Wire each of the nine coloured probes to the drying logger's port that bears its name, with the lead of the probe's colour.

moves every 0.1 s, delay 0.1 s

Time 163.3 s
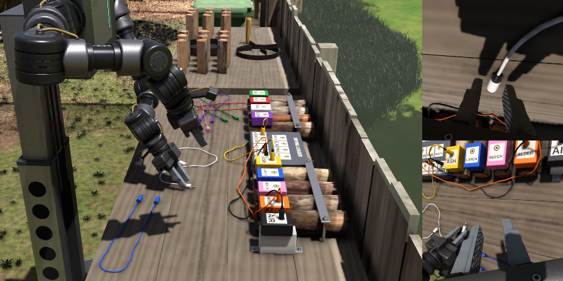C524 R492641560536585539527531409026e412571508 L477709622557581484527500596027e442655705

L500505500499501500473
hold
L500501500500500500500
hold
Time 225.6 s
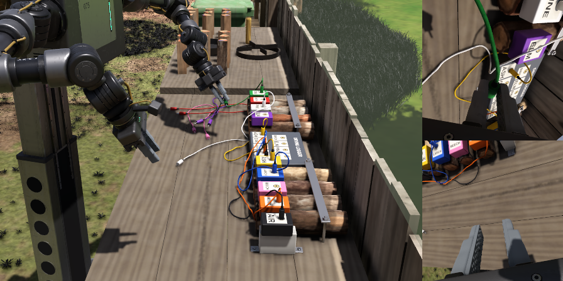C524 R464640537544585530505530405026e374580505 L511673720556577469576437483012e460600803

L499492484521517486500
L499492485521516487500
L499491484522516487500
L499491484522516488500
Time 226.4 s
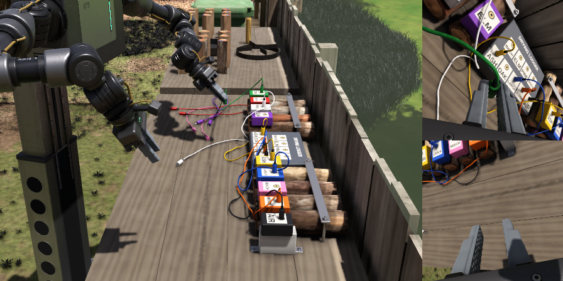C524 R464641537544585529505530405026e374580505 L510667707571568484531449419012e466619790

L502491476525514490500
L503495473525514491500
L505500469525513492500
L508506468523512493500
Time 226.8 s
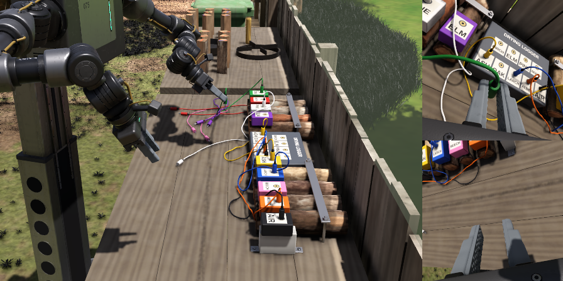C524 R464641537544585529505530405026e374580505 L511664697578562492508478403013e473628775

L508509472517509495500
L507509479510505497500
L504507488505502499500
hold
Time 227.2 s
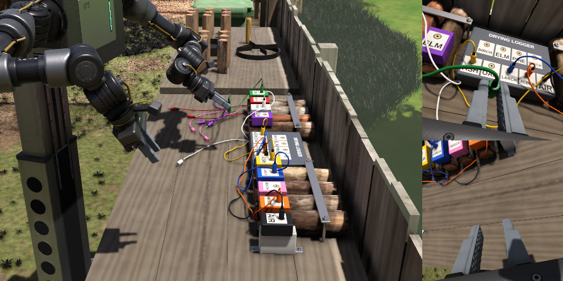C524 R464641537544585530505530405026e374580505 L514667686581559497497499400013e479632762

hold
hold
hold
hold
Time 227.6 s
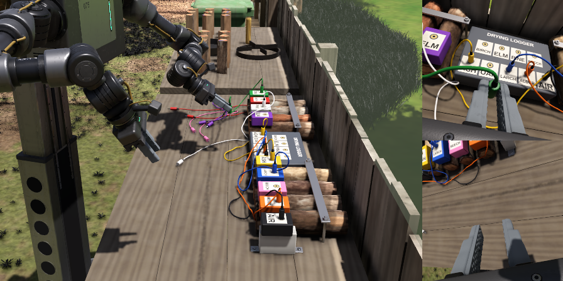C524 R464640537544585530505530405026e374580505 L514668686581559497497500400013e478632762

L507500500
L515500501
L526500503
L534502503
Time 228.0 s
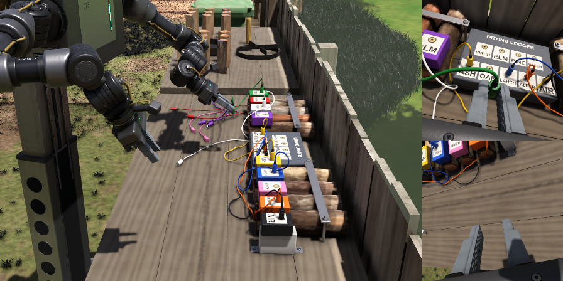C524 R464640537544585530505530405026e374580505 L520668686581559497497500400013e480630763

L540510501
L539520498
L533527497
L528531498e535452472
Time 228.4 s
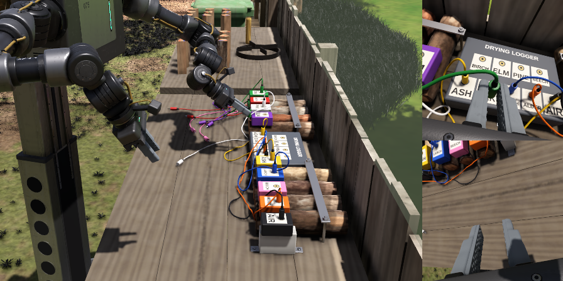C524 R464640537544585529505530405026e374580505 L535674686581558497497500400013e495613756

L522531499e522469473
L518528500500500501500e513484475
L515522500
L511518500
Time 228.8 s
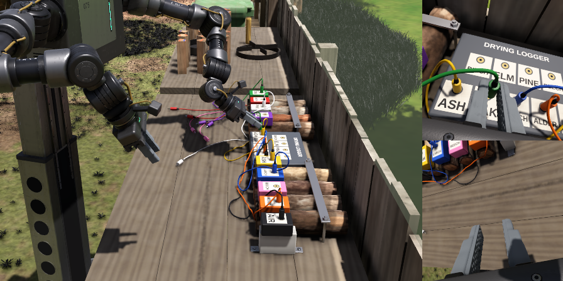C524 R464640537544585529505530405026e374580505 L543685685581559497497500400013e502604745

L507512500
L503507499
L500504500
L499504500
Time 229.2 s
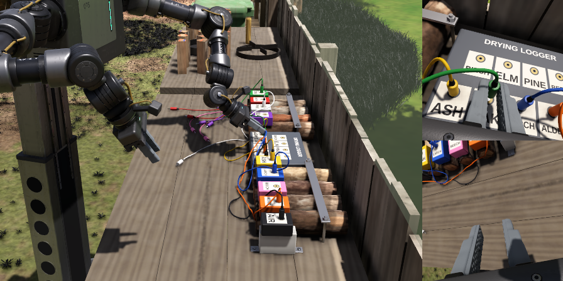C524 R464641537544585530505530405026e374580505 L545689685581559497497500400013e502604743

L500504500
L500505500
L500506500
L499506500
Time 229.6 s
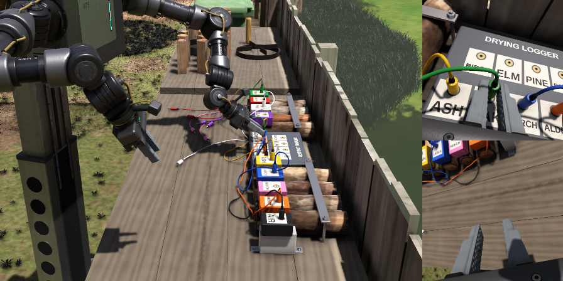C524 R464641537544585530505530405026e374580505 L546691685581559497497500400013e502604742

L499504500
hold
hold
L499503500
L499506500
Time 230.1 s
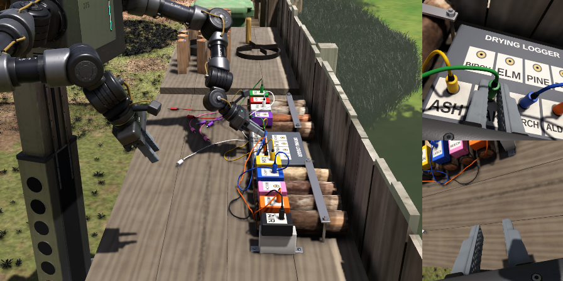C524 R464640537544585530505530405026e374580505 L545692685581558498497500400013e502605741

L499509500
L500511500
L500513500
L500515500
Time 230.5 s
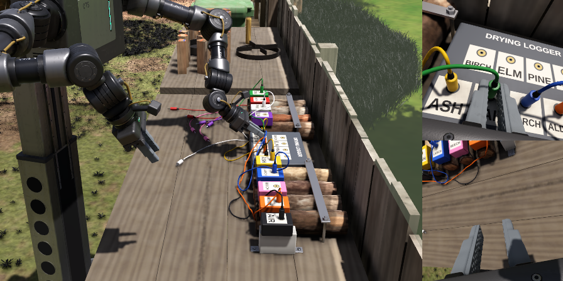C524 R464640537544585530505530405026e374580505 L545693685582557498497500400012e502605739

L500516500
hold
hold
L499511501
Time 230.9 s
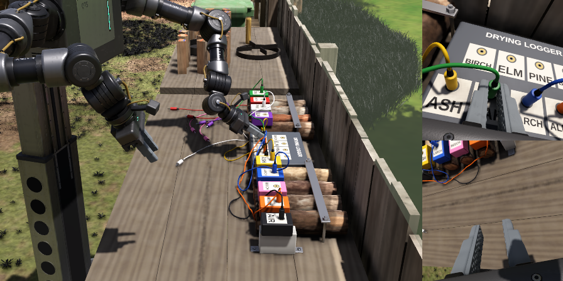C524 R463640537544585530505530405026e374580505 L545694685583556498498500400012e502606738

L499508501
L499504501
L499501501
hold
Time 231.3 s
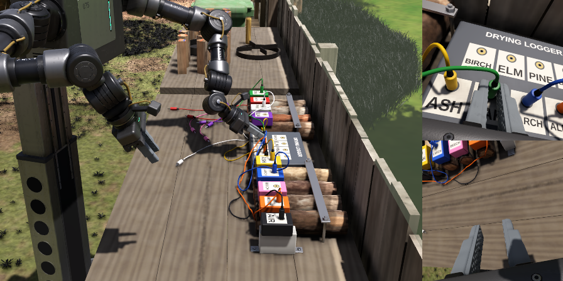C524 R464641537544585530505530405026e374580505 L546694685582558497497500400012e502605739

hold
hold
L499501500
hold
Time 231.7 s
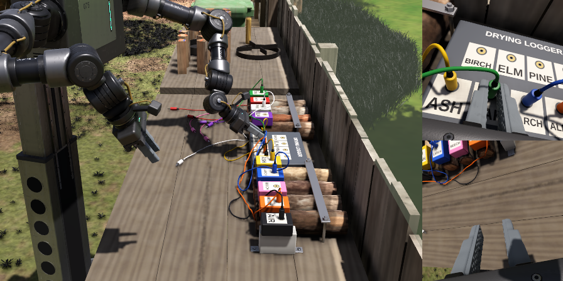C524 R464640537544585530505530405026e374580505 L546694685581558497497500400012e502605739

L499501500500500501514
hold
hold
hold
L499498501
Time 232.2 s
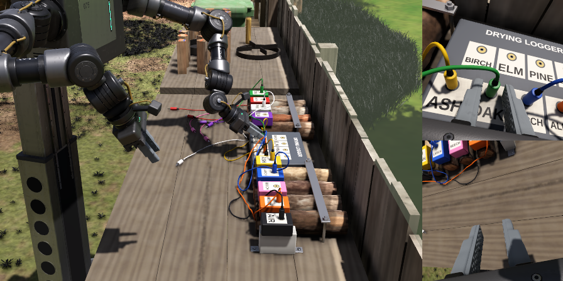C524 R464640537544585530505530405026e374580505 L545694685581559497497500400026e502606740

L496497501
L492494501
L488491500
L485486501
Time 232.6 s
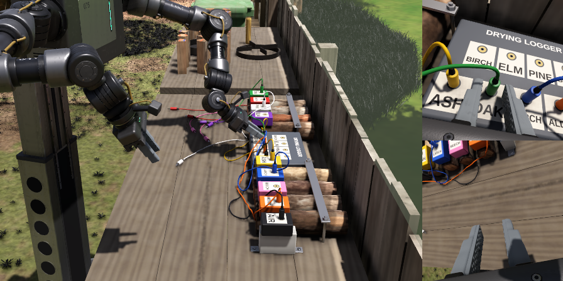C524 R464641537544585530505530405026e374580505 L543693685581559497497500400026e502605742

L483480501
L481473501
L479465500
L480459500
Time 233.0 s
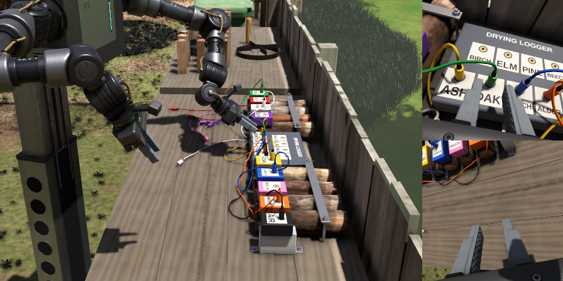C524 R464641537544585530505530405026e374580505 L536684685581559497497500400026e498609751

L482456501e460546538
L486460503
L490470502
L495481500
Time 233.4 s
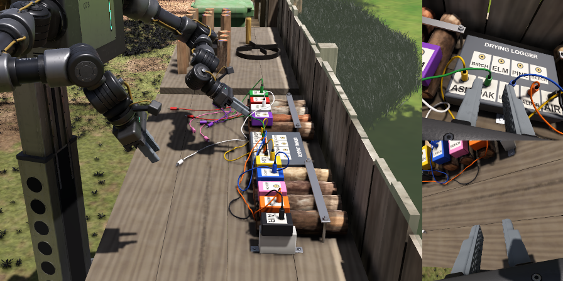C524 R464640537544585530505530405026e374580505 L529668686580560498497500400026e482626763

L499491498
hold
hold
hold
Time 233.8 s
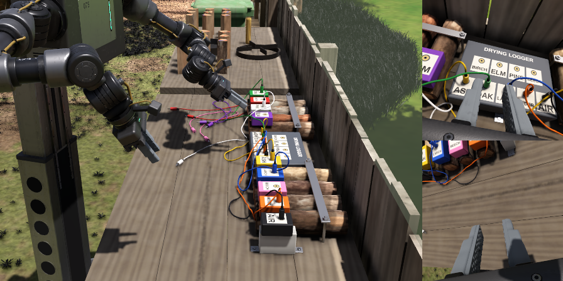C524 R464641537544585530505530405026e374580505 L528664686581559497497500400026e481628764

hold
L500501499
L502502496499502500500
L505503493497504501500
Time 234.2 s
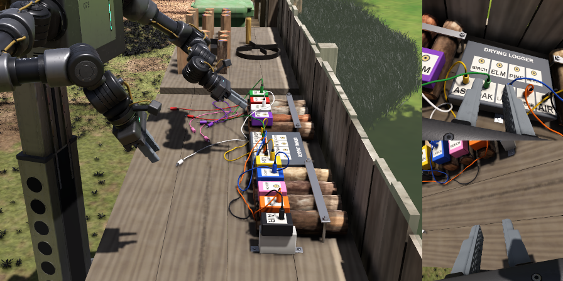C524 R464640537544585530505530405026e374580505 L528665686581559497497499400026e482627763

L507505490496506502500
L508508488495507504500
L509511487494508506500e510487501
L509514487493509508500e511482502
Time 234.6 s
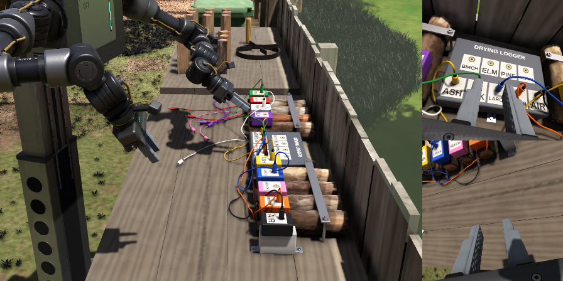C524 R464641537544585530505530405026e374580505 L531667681578561487489493401026e485622764

L509515490493509511500e514476503
L506518494494509514500e513475503
L504519501494507518500e513472503
L501519509495504521500e512471504
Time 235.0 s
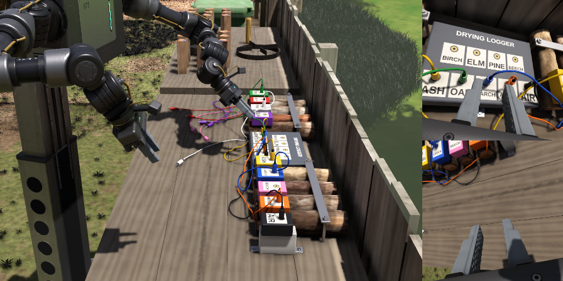C524 R464641537544585530505530405026e374580505 L534674678565571472479482404026e491612765

L499516518496501524500e512467504
L496513525498498526500e511467505
L494509532499494528500e509467505
L492505540501489530500e507468505
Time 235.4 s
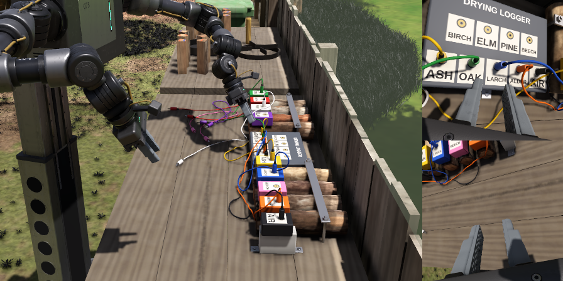C524 R464641537544585530505530405026e374580505 L534680686538587468487471405026e495599767

L490501546502484530500e505468506
L488495549503481530500e504469506
L486490547503479529500e503472505
L486484543504478527500e500475506
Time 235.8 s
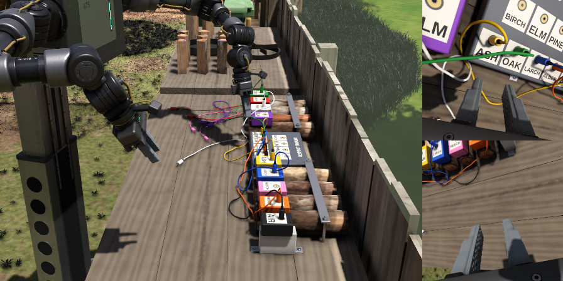C524 R464641537544585530505530405026e374580505 L530679704507597475521474406026e496587770

L487482538504478524500e500478505
L488482532504479521500e499480504
L490482526503481517500e499484505
L492484520503485514500e500488502
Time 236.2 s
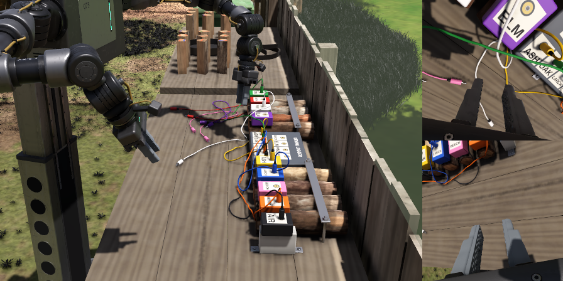C524 R464640537544585530505530405026e374580505 L525672719483596478554491417026e496579772

L493489514502489510500e501492502
L496494507501494506500
L498498503
hold
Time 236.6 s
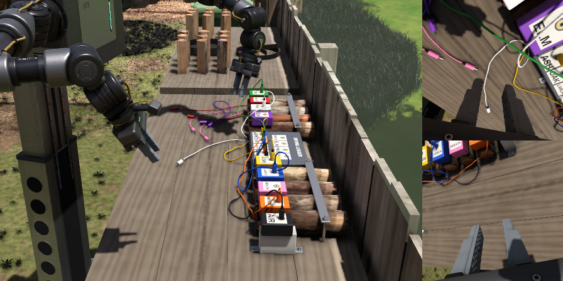C524 R464640537544585530505530405026e374580505 L522668724474594477566500425026e495577773

L500500499500500500500
hold
L500500500
B500500505
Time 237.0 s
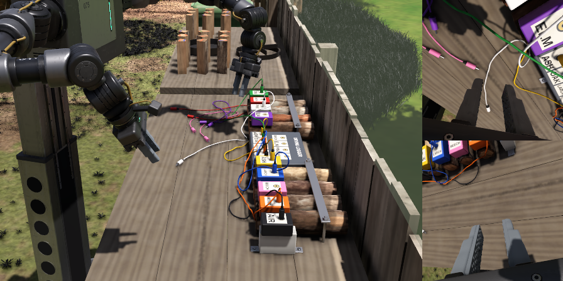C524 R464641537544585530505530405026e374580505 L522668723474594477566500425026e495577773

B500500518
R501500501 L500500501 B500500537
B500500552
L500501504 B500500560
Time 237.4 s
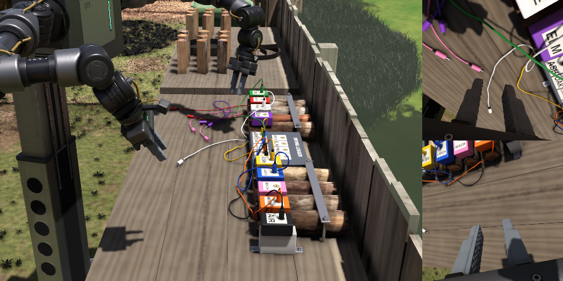C524 R473641543542585533512531406026e390580505 L518668733476594476571500430026e485577784

R501499503 B500500560
B500500553
B500500540
B500500522
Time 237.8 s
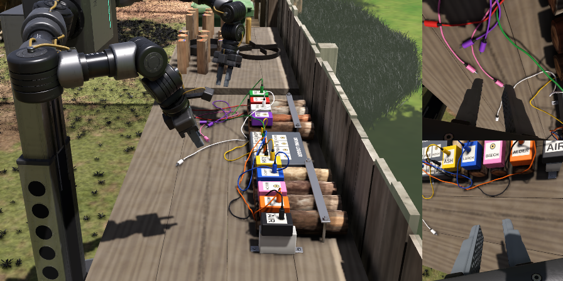C524 R494640562535585539528530409026e415580509 L505669758480594471582500443026e465577799

R499500497 L501499497501500500500
R499500497 L501499497
R499500498
L500500500
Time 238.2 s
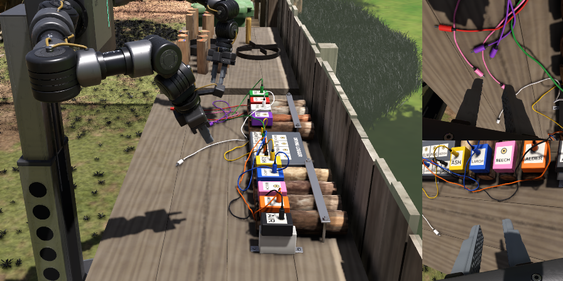C524 R496640564534585540530530410026e417580509 L503668759481594472584500445026e464577800

hold
hold
hold
hold
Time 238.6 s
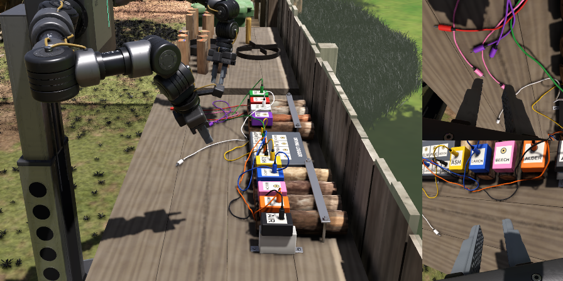C524 R495640564534585540530530410026e417580509 L503668760481594472583500445026e464577800

L500508499
L500517500
L499530501
L499538501
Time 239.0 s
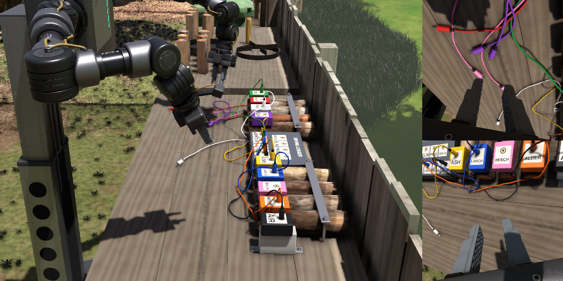C524 R495640564534585540530530410026e417580509 L503673759481594472583500445026e465580798

L499535501
L500525500
L500512500
hold
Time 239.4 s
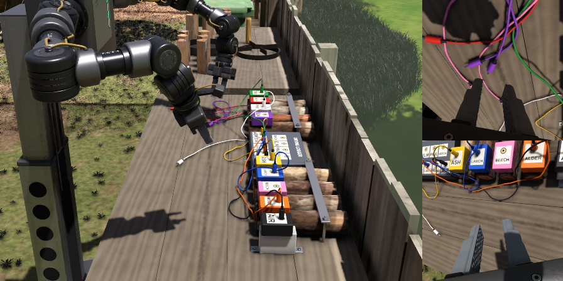C524 R496640564534585540530530410026e417580509 L503685759481594472583500445026e466587796

L500500500
hold
hold
L498505497499501501494
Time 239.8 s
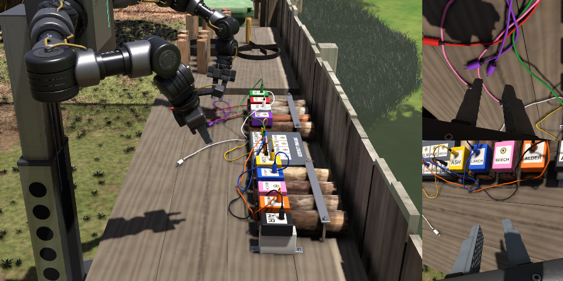C524 R495640564534585540530530410026e417580509 L503686759481594472583500445026e466587796

L495510492497503503500
L491517487492507506500
L489522485489510508500
L489524484490509508500
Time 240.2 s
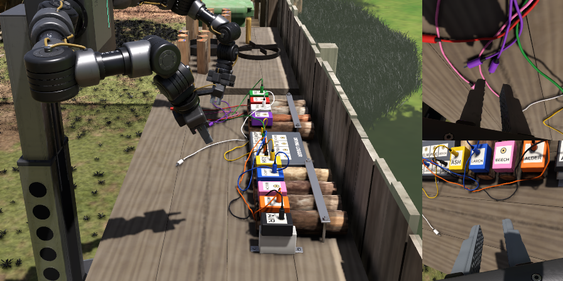C524 R495640564534585540530530410026e417580509 L499692755472589465578501438020e470592791

L490523484492506506500
L491519487496503503500
L492516491
L494513494
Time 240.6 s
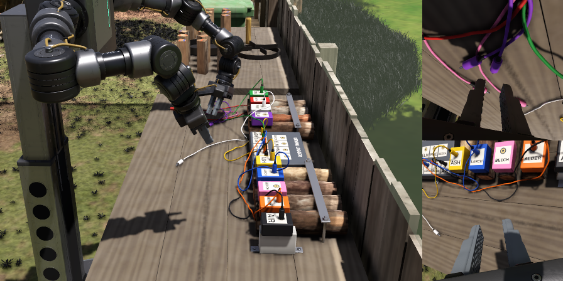C524 R496641564534585540530530410026e417580509 L496700750465585461575500433020e472599784

L496513495
L498515496
L500515498
L501514501
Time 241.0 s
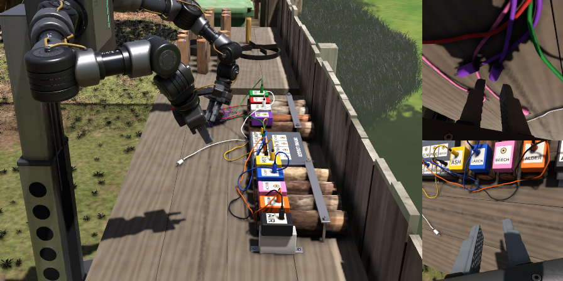C524 R495640564534585540530530410026e417580509 L495706748465585461575500434020e473603782

L502512503
L503509503
L503505504500500500479
hold
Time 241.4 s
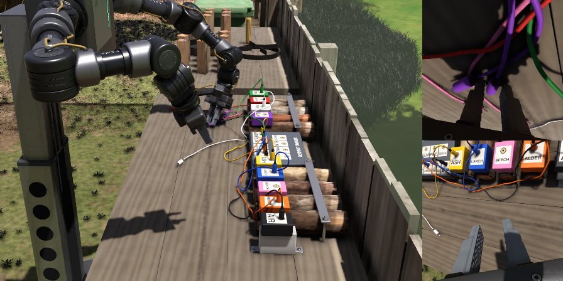C524 R495640564534585540530530410026e417580509 L496710749465585461575500434020e474606778

hold
hold
hold
hold
L499497499
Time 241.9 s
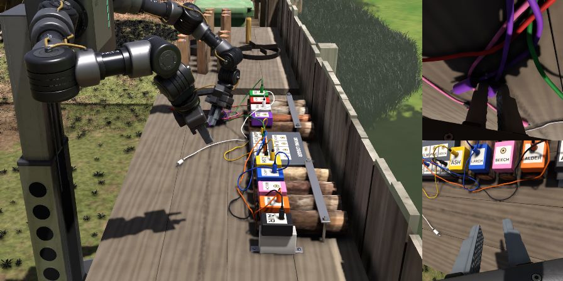C524 R495640564534585540530530410026e417580509 L496710749465585461575500434012e474606778

L498493496
L497487490
L496483483
L497480472
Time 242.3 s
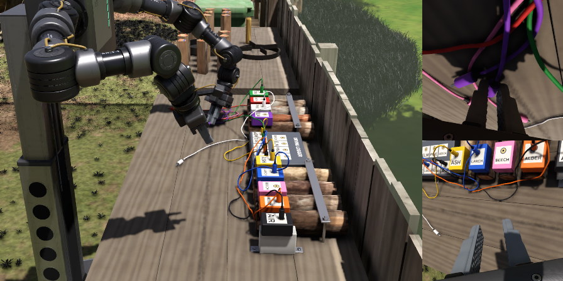C524 R495640564534585540530530410026e417580509 L495706747465585461575500434012e473603782

L498479462e503488501
L500472454499500499500
L503463453499501497500
L508453460500504489500
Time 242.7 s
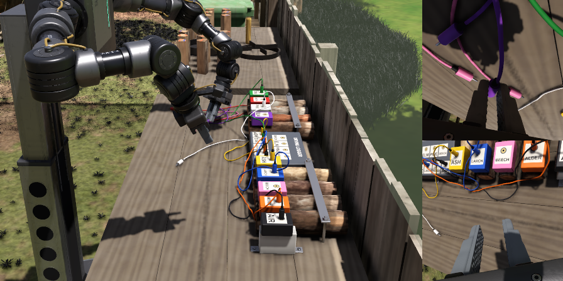C524 R495640564534585540530530410026e417580509 L495696731466585460575499434012e474598782

L513449469500508480500
L516456474501510475500
L518467474502511473500
L518478474503511474500
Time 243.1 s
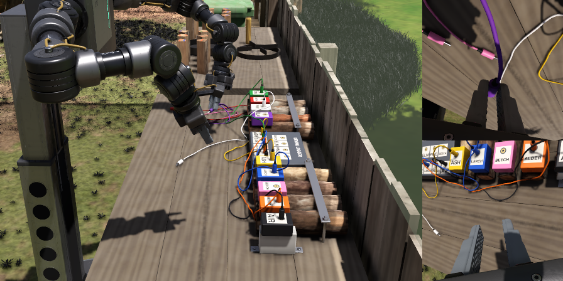C524 R495640564534585540530530410026e417580509 L500678719486593465564481426012e474588786

L518484474505511474500e508489491
L516487475507511474500e511490486
L515488477508511474500e512493482
L515487477510511474500e515495477
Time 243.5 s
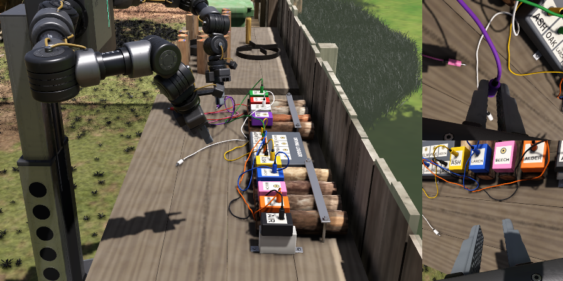C524 R496641564534585540530530410026e417580509 L507672708516595472542468415012e478584781

L515488478511510475500e517496470
L516488477513510476500e520495461
L518487475514510476500e522492454
L521489472515509477500
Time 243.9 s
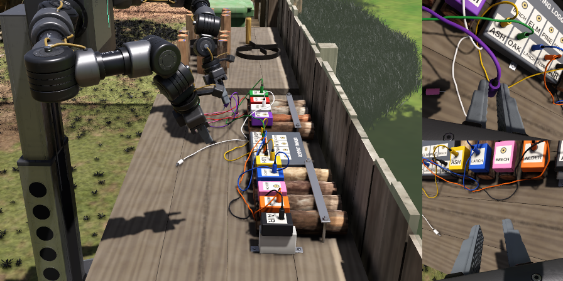C524 R495640564534585540530530410026e417580509 L514667699544588482518472406012e486582767

L525492469516508477500
L530500466517507479500
L533507466516506481500
L529510473511504487500
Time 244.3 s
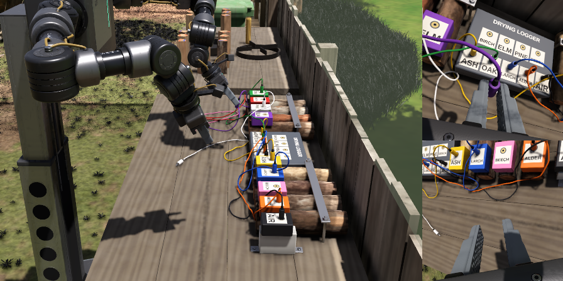C524 R495640564534585540530530410026e417580509 L524665686568573494500492400012e492583740

L521509482506502493500
L511506492
L504503499501500499500
L500500501
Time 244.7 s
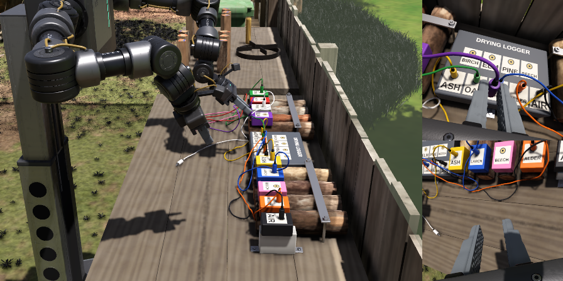C524 R496641564534585540530530410026e417580509 L532668679574567498497500400012e492586733

hold
hold
hold
hold
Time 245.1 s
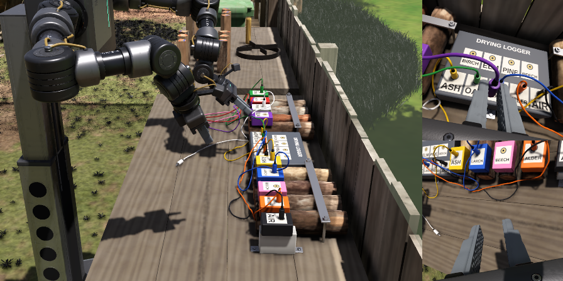C524 R495641564534585540530530410026e417580509 L532668679574567498497500400012e492586733

L507500501
L515500501
L526500502500500499500
L535502502499500498500e501493503
